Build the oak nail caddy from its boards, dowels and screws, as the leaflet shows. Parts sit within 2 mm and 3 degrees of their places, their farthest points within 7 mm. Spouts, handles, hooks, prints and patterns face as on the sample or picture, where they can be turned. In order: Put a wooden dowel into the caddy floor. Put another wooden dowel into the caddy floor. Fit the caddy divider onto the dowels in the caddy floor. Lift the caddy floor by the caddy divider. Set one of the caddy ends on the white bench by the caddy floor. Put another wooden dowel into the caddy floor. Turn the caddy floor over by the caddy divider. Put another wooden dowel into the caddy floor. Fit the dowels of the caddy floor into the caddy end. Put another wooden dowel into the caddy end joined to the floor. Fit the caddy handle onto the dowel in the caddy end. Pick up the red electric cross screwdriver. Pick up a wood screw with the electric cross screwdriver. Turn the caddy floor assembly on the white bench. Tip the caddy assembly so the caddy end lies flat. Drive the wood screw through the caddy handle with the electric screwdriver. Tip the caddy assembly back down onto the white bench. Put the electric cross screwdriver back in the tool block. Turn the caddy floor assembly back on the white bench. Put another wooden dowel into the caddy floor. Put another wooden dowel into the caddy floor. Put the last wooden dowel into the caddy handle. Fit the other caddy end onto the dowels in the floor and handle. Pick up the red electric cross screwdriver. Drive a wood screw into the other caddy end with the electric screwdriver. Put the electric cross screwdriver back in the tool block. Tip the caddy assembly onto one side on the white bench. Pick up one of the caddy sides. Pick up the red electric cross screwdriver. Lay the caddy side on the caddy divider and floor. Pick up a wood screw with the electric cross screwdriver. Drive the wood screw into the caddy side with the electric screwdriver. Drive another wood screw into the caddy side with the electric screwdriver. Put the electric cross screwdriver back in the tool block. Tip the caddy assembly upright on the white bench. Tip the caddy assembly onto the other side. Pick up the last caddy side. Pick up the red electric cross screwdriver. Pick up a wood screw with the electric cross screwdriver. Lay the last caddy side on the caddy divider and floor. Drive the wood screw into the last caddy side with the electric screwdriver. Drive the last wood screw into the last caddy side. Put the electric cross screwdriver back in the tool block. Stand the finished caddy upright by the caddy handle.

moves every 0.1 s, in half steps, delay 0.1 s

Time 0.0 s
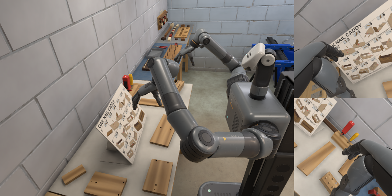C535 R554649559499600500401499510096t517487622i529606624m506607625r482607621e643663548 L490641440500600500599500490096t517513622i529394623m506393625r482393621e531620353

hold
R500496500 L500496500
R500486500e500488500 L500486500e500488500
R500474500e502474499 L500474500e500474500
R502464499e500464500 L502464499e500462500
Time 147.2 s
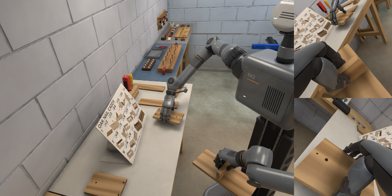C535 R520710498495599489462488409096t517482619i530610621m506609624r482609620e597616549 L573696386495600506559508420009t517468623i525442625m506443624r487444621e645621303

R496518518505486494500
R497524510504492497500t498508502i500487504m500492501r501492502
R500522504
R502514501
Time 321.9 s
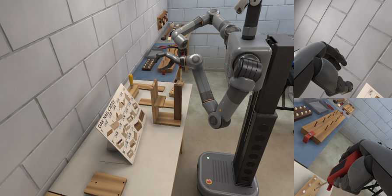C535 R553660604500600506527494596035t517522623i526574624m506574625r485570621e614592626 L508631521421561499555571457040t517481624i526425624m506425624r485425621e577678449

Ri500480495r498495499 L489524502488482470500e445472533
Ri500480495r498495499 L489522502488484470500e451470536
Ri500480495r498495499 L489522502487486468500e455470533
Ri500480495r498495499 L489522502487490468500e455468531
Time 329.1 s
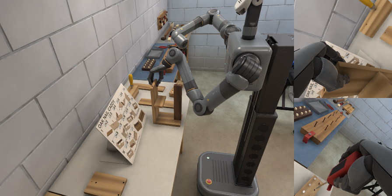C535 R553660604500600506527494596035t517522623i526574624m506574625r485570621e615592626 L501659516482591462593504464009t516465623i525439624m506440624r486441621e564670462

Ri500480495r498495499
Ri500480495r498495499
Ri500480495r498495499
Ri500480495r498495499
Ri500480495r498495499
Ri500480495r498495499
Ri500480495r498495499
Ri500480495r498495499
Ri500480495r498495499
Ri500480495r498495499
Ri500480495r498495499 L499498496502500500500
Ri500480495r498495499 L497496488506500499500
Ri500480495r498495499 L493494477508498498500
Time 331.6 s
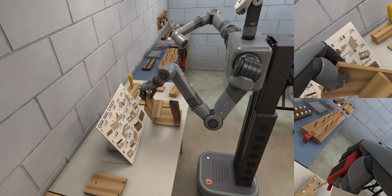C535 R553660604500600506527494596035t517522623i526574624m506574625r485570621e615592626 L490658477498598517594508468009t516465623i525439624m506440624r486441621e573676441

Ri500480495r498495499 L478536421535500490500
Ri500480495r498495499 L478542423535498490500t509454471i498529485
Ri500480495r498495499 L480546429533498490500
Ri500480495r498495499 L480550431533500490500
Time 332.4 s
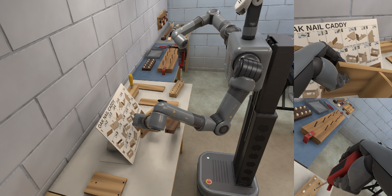C535 R553660604500600506527494596035t517522623i526574624m506574625r485570621e615592626 L480679445512573567596510472009t517465623i525439624m506440624r486441621e577676432

Ri500480495r498495499 L490564455529498491500
Ri500480495r498495499 L491556463525500492500
Ri500480495r498495499 L493548471521500493500
Ri500480495r498495499 L495538479517500494500
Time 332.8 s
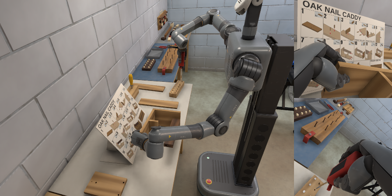C535 R553660604500600506527494596035t517522623i526574624m506574625r485570621e615592626 L478693436516555582596510475009t516465623i525439624m506440624r486441621e572673429

Ri500480495r498495499 L496532484514498497500
Ri500480495r498495499 L497528488512498497500
Ri500480495r498495499 L499526488509500496500
Ri500480495r498495499 L500524490507500496500
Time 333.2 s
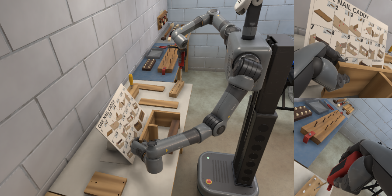C535 R553660604500600506527494596035t517522623i526574624m506573625r485570621e615592626 L477700433517545587597509476009t516465623i525439624m506440624r486441621e568670426

Ri500480495r498495499 L498518492506500499500
Ri500480495r498495499 L501510494504500499500
Ri500480495r498495499
Ri500480495r498495499
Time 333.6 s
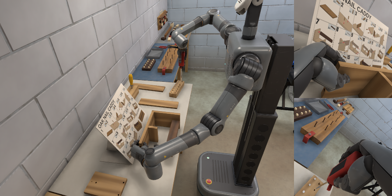C535 R553660604500600506527494596035t517522623i526574624m506573625r485570621e615592626 L477702432518541589597510476009t517465623i525439624m506440624r486441621e566668425

R497498497i500480495r498495499
Ri500480495r498495499
Ri500480495r498495499 L501508496t508457475i498527487m500515492
R499490496500496500500i500480495r498495499 Lt503479492i499513495m500507497r500503499
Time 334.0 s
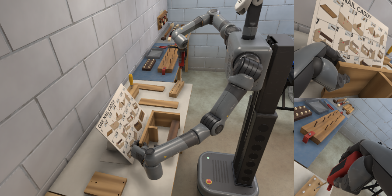C535 R553660604500600506527494596035t517522623i526574624m506573625r485570621e615592626 L477702432518541589597510476009t517465623i525439624m506440624r486441621e566668425

R499482496500492500500i500480495r498495499 L501506498t500501500i500499500m500499500r500499500
R501466498500486500500i500480495r498495499 L503506497
R504448499498478500500i500480495r498495499 L504504501500500500500t500501500i500498500m500498500r500498500
R508434498498472499500i500480495r498495499 Lt499501500i500498500m500498500r500498500
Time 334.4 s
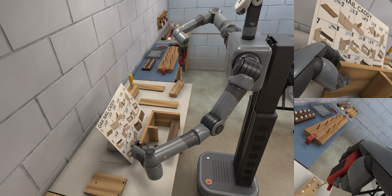C535 R553655604499600506519494598035t517522623i526574624m506573625r485570621e617590626 L477703432518541589597510476013t518468623i525437625m506438624r486440621e566668425

R510424498500466498500i500480495r498495499 L502498500t499503500i500497500m500496500r500496500
R510420498500464498500i500480495r498495499 L501496494t499511500i501490500m500491500r499490500
R508420498498464498500i500480495r498495499 L498492484t500514500i501487500m500487500r499488500
R508420498498464498500i500480495r498495499 L495484470t500510500i501490500m500491500r499489500
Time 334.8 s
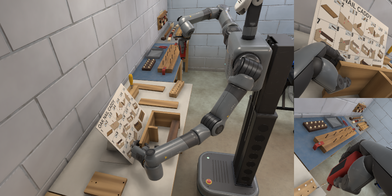C535 R555639603499600505493495600035t517522623i526574624m506573625r485570621e629585625 L477702431518541589597510476026t517474623i526431625m506432624r486433621e567668425

R507420496498464500500i500480495r498495499 L493476459i500497500
R507420496498462500500i500480495r498495499 L492464457
R508420498498462499500i500480495r498495499 L491448461
R508420500498464499500i500480495r498495499 L494428473
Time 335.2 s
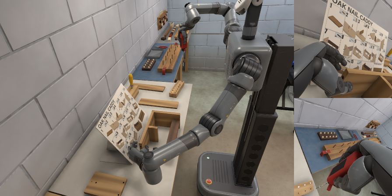C535 R557620602499600503462497592035t517522623i526574624m506573625r485570621e644582622 L475694422518541589597510476040t517482623i526425625m506425624r485424621e563662419

R508420500498464500500i500480495r498495499 L497412486
R508420500500464500500i500480495r498495499 L499404496
R508420498500464498500i500480495r498495499 L501400498
R507420496498464499500i500480495r498495499 L500400498
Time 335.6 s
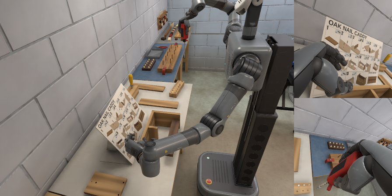C535 R559605602498600502441497581035t517522623i526574624m506573625r485570621e650582620 L475676420518542589597510476040t517482623i526425625m506425624r485424621e564663418

R505420497498462499500i500480495r498495499e502506501 L498400499e486490503
R506428499498466499500i500480495r498495499 L498400499e487484495
R506436499498470500500i500480495r498495499 L500400500e495480477
R506452499500478500500i500480495r498495499 L500406500e495478477
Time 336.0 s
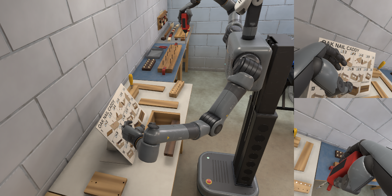C535 R560589602499600500422499562035t517522623i526574624m506573625r485570621e651583620 L474654420518542589597510476040t517482623i526425625m506425624r485424621e562661418

R504468499500486500500i500480495r498495499 L501418498e491478479
R501484498i500480495r498495499 L500438498e497480478
R500494500500498500500i500480495r498495499 L498462500e502486481
Ri500480495r498495499 L500482500e504494489
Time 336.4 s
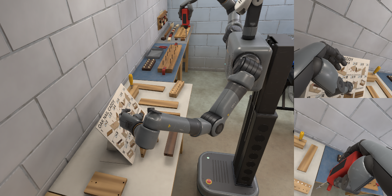C535 R561583602499600500416499554035t517522623i526574624m506573625r485570621e650582621 L474637419518542589597510476040t517482623i526425625m506425624r485424621e561655412

R500498500i500480495r498495499
Ri500480495r498495499
Rt506550475i500480495r498495499
Ri500480495r498495499
Ri500480495r498495499
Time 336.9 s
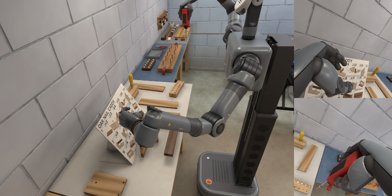C535 R561583602499600500416499554035t517522623i526574624m506573625r485570621e650583621 L475637419518541589597510476040t517482623i526425625m506425624r485424621e561655411

Ri500480495r498495499
Ri500480495r498495499 B500500495
Ri500480495r498495499 B500500486
Ri500480495r498495499 B500500475
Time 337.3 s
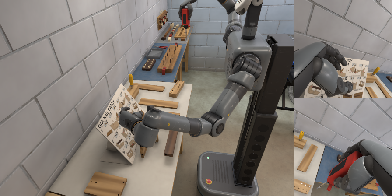C535 R562583603499600500417499556035t517522623i526574624m506573625r485570621e652582620 L473637422519541589596510475040t517482623i526425625m506425624r485424621e560655412

R503498503i500480495r498495499 L501498504 B500500466
Ri500480495r498495499 B500500459
Ri500480495r498495499 L499498504 B500500452
R504498499i500480495r498495499 B500500445
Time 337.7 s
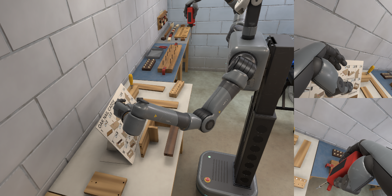C535 R575583611499600500424499565035t517522623i526574624m506573625r485570621e666583618 L465637442530541586593510463040t517482623i526425625m506425624r485424621e550655422

Ri500480495r498495499 B500500439
Ri500480495r498495499 L502500499 B500500433
R503498501i500480495r498495499 B500500428
Ri500480495m500474489r498495499 B500500424
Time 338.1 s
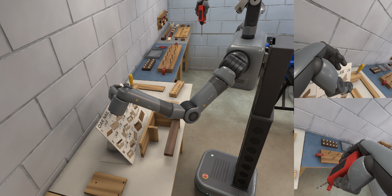C535 R596583620499600501436499577035t517522623i526574624m506573625r485570621e683583612 L458637473544541580585510448040t517482623i526425625m506425624r485424621e540655436

Ri500480495r498495499 L501498502 B499500421
Ri500480495r498495499 B499500419
Ri500480495r498495499 L502500499 B500500418
Ri500480495r498495499 B500500418
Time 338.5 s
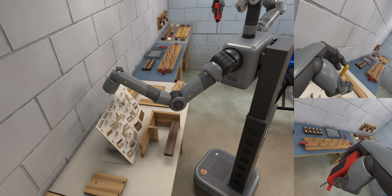C535 R630583627499600501460499591035t517522623i526574624m506573625r485570621e715583593 L458637522564541565568510427040t517482623i526425625m506425624r485424621e526655467

Ri500480495r498495499 B500500418
Ri500480495r498495499 B500500420
R501496498i500480495r498495499 B500500423
Ri500480495r498495499 B500500427
